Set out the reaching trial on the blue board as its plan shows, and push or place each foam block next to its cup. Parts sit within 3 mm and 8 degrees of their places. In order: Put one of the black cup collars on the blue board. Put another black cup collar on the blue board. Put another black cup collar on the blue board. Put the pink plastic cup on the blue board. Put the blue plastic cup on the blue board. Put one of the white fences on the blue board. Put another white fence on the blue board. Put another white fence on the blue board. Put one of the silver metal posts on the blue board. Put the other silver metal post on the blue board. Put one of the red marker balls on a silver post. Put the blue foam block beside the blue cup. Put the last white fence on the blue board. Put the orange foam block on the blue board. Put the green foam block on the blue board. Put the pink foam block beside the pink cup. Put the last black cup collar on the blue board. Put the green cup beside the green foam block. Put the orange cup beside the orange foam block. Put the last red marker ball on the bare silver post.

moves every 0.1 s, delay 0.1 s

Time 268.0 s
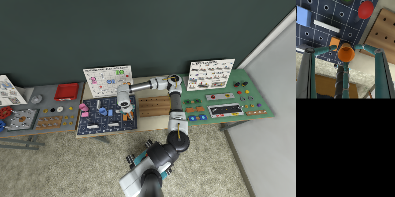C562 R460734334500600500600500493067t500460699i535520699m465521699e543659363 E464562

R500498499
R500495499
R500489499
R500478500
R501469503500501500500
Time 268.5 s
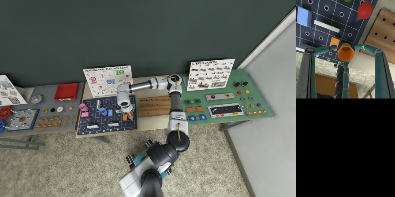C562 R460733334500600500600500493068t500460699i535520699m465520700e544659363 E464562

R505462517
R511461532500502500500
R521469547500503500500
R529479556500503500500
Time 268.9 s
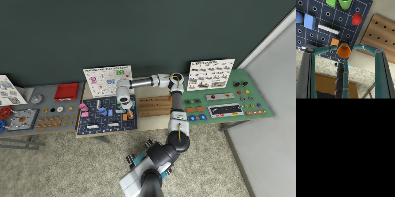C562 R462722339500600500600500492068t500460699i535520699m465520700e547654363 E464562

R537489558500503500500e550494490
R543495557500503500500e549498488
R549497554e552498485
R553499550501503500500
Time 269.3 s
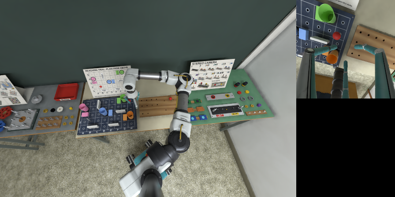C562 R472718357500600499599500488068t500460699i535520699m465520700e560652360 E464562

R557498546
R560499541501503500500
R563498537501503499500
R565499532500503499500
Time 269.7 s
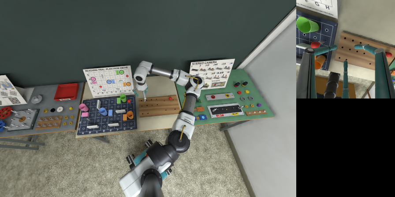C562 R489717373499600499599501486068t500460699i535520699m465520700e576653354 E464562

R568498527500503499500
R570499522
R571499516501503500500
R572500511501503500500
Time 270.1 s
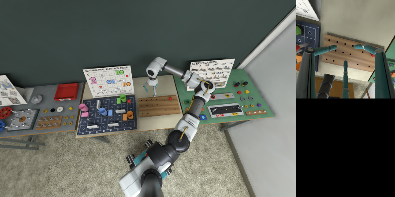C562 R511717383500600499598500482068t500460699i535520699m465520700e591653345 E464562

R573502504501503500500
R572505498500503499500
R568513491500503499500
R561520486
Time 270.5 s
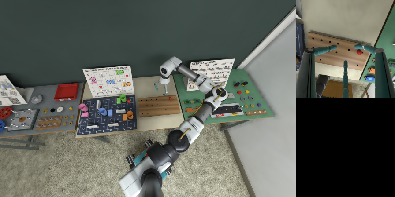C562 R534718385499600500598501479068t500460699i535520699m465520700e606653332 E464562

R549528485500502499500e529501462
R536533486500502500500e522502470
R521534490e512504482
R510531494
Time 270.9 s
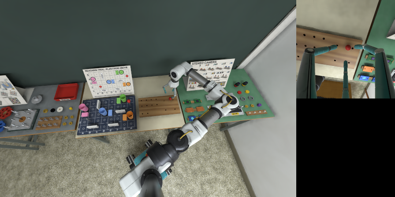C562 R551726381500600500597500477068t500460699i535520699m465520700e615653320 E464562

R504524496500501500500
R501517497
R500509498
hold
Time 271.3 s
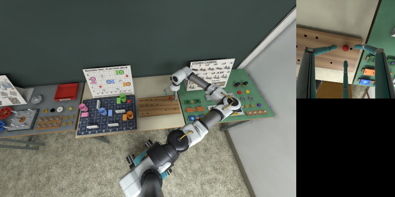C562 R554735380500600499597500476068t500460699i535520699m465520700e617653317 E464562

hold
hold
R500501499t500503500i498499500m503498500
R500505499t500508500i493496500m508496500
R500512499t500512500i490494500m511494500
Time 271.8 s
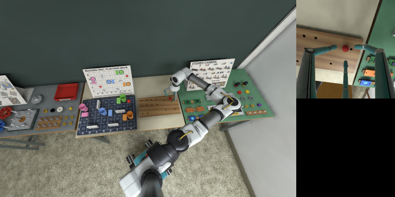C562 R554737380500600500597500475067t500461699i535520699m466520700e617653317 E464562

R499517500t500502500i498499500m503498499
R499519499t500506499i492496499m508495498
R500518499t500503500i496498500m502498500
R500514498t500504499i496497499m504498499
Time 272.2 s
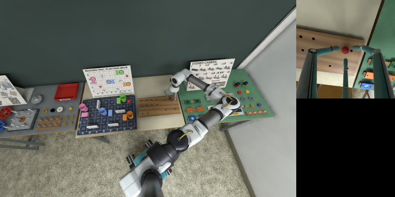C562 R554742380500600499597500475048t500469699i527516699m474515699e616653318 E464562

R500509499t500500501i500500501m499501501
R500505498
hold
hold
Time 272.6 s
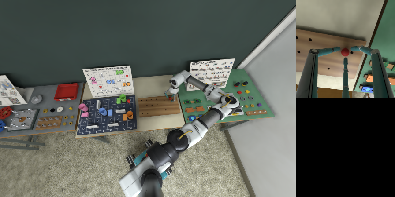C562 R554746380500600499597500475042t500473700i524514700m476514699e616653319 E464562

hold
Rt500504500i497498500m503498500
Rt500506500i495497500m504497500
Rt500506500i495497500m504497500
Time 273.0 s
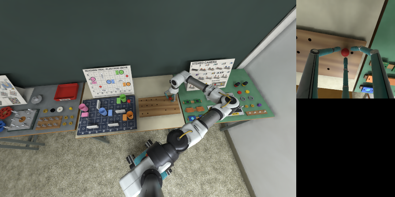C562 R554746380500600500597500475038t500475700i522513700m478513700e616653319 E464562

Rt500506500i495497500m505497500
Rt500506500i495497500m505498500
Rt500506500i495497500m505498500
Rt500504498i495497498m505497498
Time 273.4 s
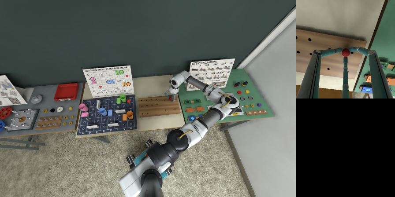C562 R554746380500600500597500475027t500481700i517510700m482511700e616653319 E464562

Rt500509497i488493495m511493496
Rt500513495i481489492m517489493
Rt500514495m518489493
R499498499m518490493
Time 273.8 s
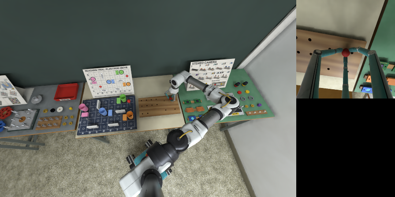C562 R554746380500600500597500475024t500483699i516510700m483509699e616653319 E464562

R499494499
R499487499i482488493
R498476498
R496465497
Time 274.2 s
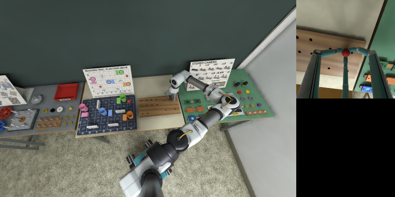C562 R554744380499600500597500475024t500483699i516510700m483510699e616653319 E464562

R489453496
R480445494
R466443492
R454447489
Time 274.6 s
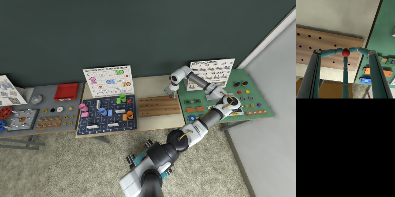C562 R550730380499600500597501475024t500483699i516510700m483510699e616653318 E464562

R443457486
R436467484
R431477482
R429484481e460498543
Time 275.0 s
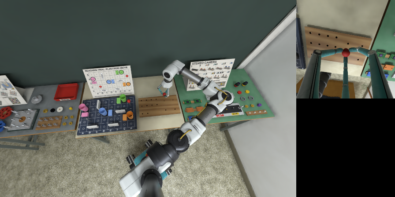C562 R532717376500600500597500475024t500483699i516510700m483510699e609653328 E464562

R427490480e455497542
R427494480e453494540
R427497480e449496538
R427498480
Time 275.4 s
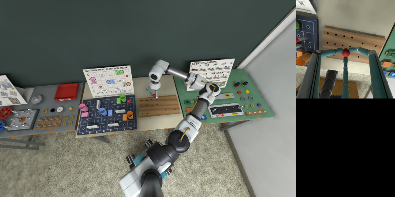C562 R509714370500600500597500475024t500483699i516510700m483510699e595652342 E464562

R427498478
R427499477
R428499477
R428499477t500512496m518491493
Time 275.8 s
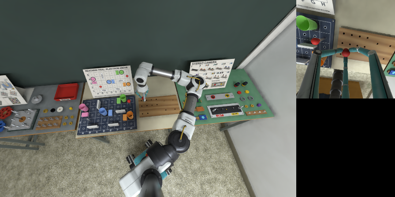C562 R486714364500600499597500475024t500483699i516510700m483510699e576652354 E464562

R428499476e433496519
R428499475
R428498475
R428498475
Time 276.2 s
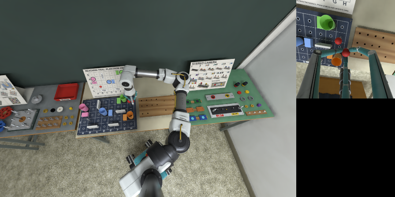C562 R463714357500600499597500475024t500483699i516509700m484510699e554651362 E464562

R428499475
R429499474
R429499473
R429499473i481490493
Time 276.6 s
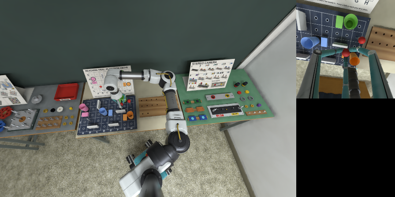C562 R441714350500600499597500475024t500483699i516509700m484510699e530650363 E464562

R429499473
R429499473
R429498473
R430498473
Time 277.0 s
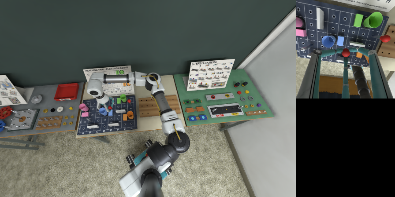C562 R418714342500600499597499475024t500483699i516510700m484510699e507650359 E464562

R430499473
R430499473
R431499473
R434499473
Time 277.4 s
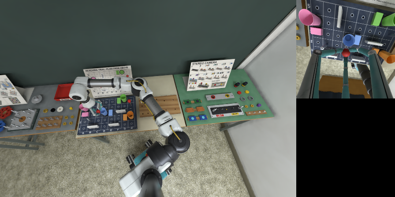C562 R396714334501600499597499475024t500483699i516510700m484510699e486649349 E464562

R441502476
R449507479
R462513484
R475518489
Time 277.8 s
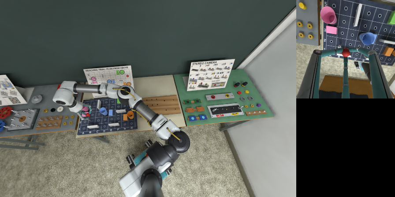C562 R377715327501600499597499475024t500483699i516510700m484510699e467649334 E464562

R487518494
R495514497
R499509499
hold
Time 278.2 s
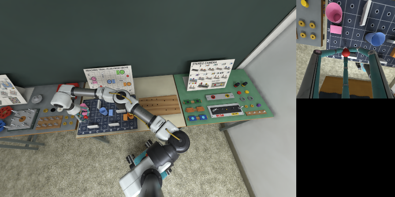C562 R372721326500600499597500475024t500483699i516510700m484510699e462651328 E464562

hold
hold
hold
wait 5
R500501498t500511497i480490492m517490493
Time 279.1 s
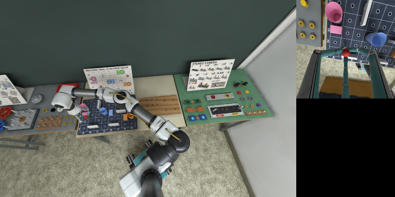C562 R372722326500600500597500475024t500483699i516510700m484510699e462652328 E464562

R499502498
R499504498
R499504499
R500504499
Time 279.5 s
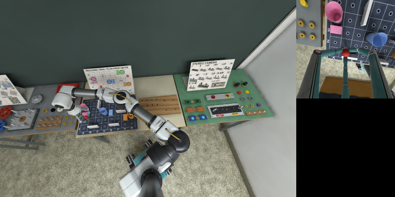C562 R372723326500600500597500475024t500483699i516510699m483509699e462652328 E464562

R500503499
R501503498
R501504498
R501504498
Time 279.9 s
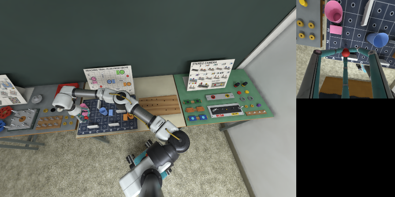C562 R372724326500600500597500475024t500483699i516510699m483509699e462653328 E464562

R500504499
R500504499i482489492m518491493
R500504498
R500504498
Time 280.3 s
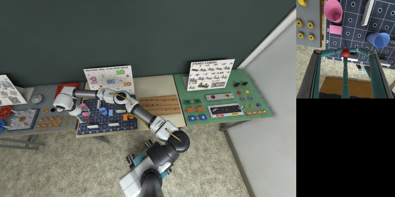C562 R372725326499600500597500475024t500482699i516510699m483509699e462654328 E464562

hold
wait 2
R500500499t500506498i491495497m509496497
R500498499t500501500i500500501m500500501
Rt500499500i501500500m499500500
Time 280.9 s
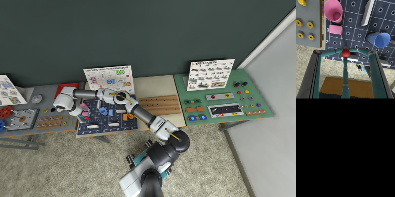C562 R372726326499600500597500475025t500482699i516510699m483509699e461654328 E464562

Rt500498500i501501500m499501500
Ri501501499m499501499
R501498498t500498500i502501500m498501500
R501496498t500493500i505503500m495503500
R501492498
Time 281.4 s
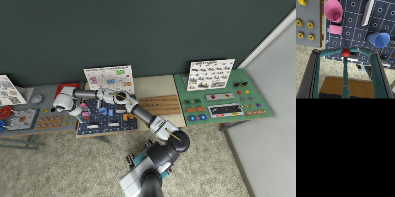C562 R372725326500600500597500475031t500479699i519512699m480511699e462654328 E464562

R502482498
R505471497
R515460493i501500500
R528454489
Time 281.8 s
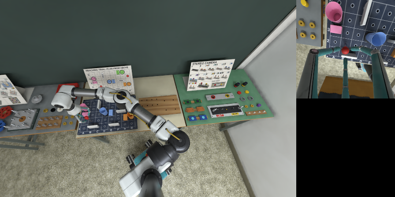C562 R373720325499600500597500475041t500473699i523514699m476513699e462652328 E464562

R540451485
R547450482
R549452481
R548455481
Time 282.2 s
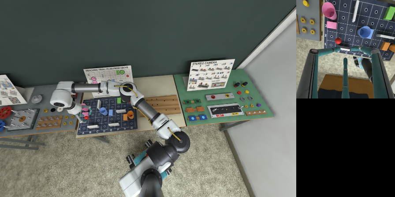C562 R385704321499600500597501475042t500473699i524514699m476513699e471644337 E464562

R544459482
R539466484
R530478486
R523492489
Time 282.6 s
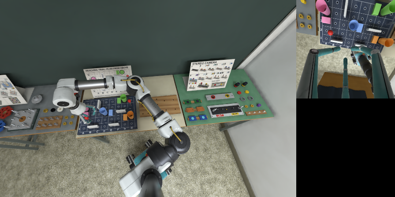C562 R398692315498600500597502475042t500473699i524514699m476513699e480638344 E464562

R514503493
R507507496
R502506498
hold
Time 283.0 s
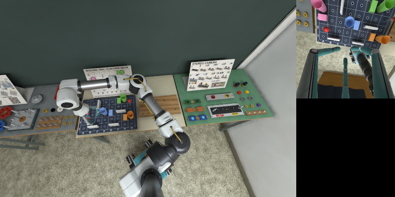C562 R403692314499600500597501475042t500473699i524514699m476513699e484638347 E464562

hold
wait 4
R499500498
hold
hold
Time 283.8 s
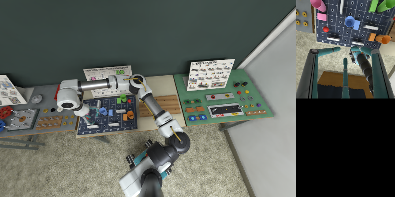C562 R403693314500600500597500475042t500473699i524514699m476513699e484638347 E464562

hold
hold
hold
hold
